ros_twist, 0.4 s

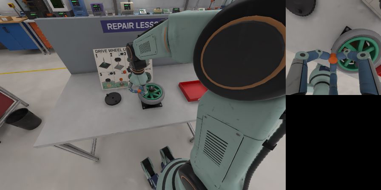R 416 12 128, 0 -1 -100, -28 -96 1, 18, tips 0 -18 132, 14 8 132, -15 8 132. Base. Camera 51 175 556, 59 -30 -75, -45 -89 0

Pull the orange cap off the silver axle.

twist: {linear: {x: 0.006, y: 0.202, z: -0.169}, angular: {x: -0.01, y: 0.00, z: 0.12}}
gripper: {position: 0.003}
thumb: {thumb_x: 0.000, thumb_y: -0.003, thumb_z: 0.001}
index: {index_x: 0.005, index_y: 0.002, index_z: 0.002}
middle: {middle_x: -0.003, middle_y: 0.004, middle_z: 0.003}
cmd_vel: {linear: {x: 0.000, y: 0.000}, angular: {z: 0.000}}
